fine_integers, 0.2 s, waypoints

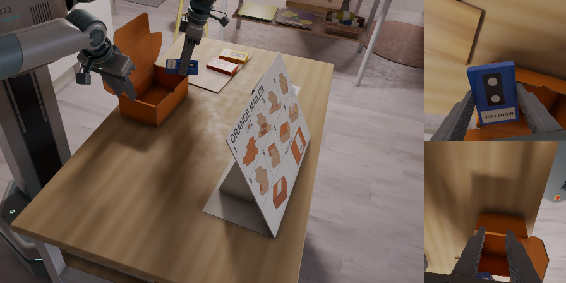R 472 52 164, -11 42 -90, -97 -25 0, 34. L 429 336 116, -19 -15 -97, 64 -77 0, 68. Base. Camera 1172 -490 768, -44 60 -67, 78 63 6
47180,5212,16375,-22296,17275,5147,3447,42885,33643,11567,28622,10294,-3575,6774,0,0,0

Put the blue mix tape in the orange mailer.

47186,5222,16377,-22291,17271,5150,3447,42186,30443,11654,29736,7139,-3668,4958,22,3,2
